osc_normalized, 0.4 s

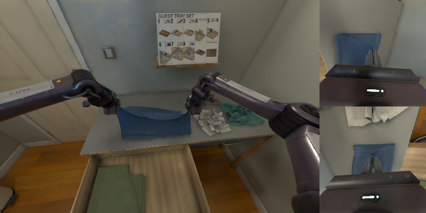R 617 -189 950, 26 5 -97, -95 -17 -26, 8. L 589 253 1028, 57 8 -82, 81 11 57, 3. Base. Head 0 43. Camera 140 1 1456, 73 0 -69, 0 -100 0

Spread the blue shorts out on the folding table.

[-0.174, 0.037, 0.003, -0.001, -0.001, -0.015, 0.93, -0.145, 0.041, 0.003, -0.001, -0.002, -0.015, 0.99, 0.157, -0.078, 0.016, 0.000, 0.000]
